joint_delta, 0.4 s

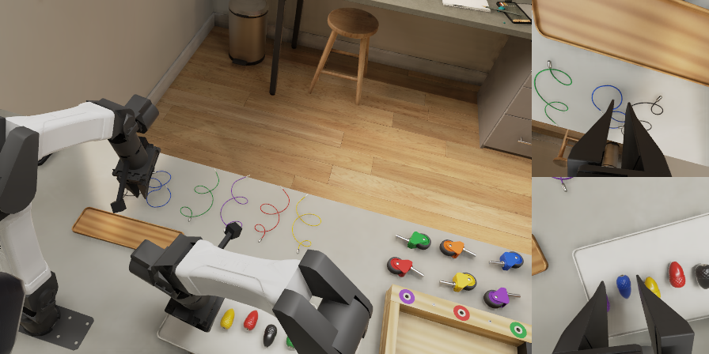R joints 77 10 109 61 106 -96, 217 -17 71, 26 -7 -96, -13 -99 3, 43. L joints 8 12 106 50 89 14, 380 237 55, 20 -6 -98, -9 99 -7, 18. Camera -137 -173 870, 63 13 -76, 29 -96 7

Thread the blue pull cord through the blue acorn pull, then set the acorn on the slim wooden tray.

R506507570408484504500 L499645374559513440500
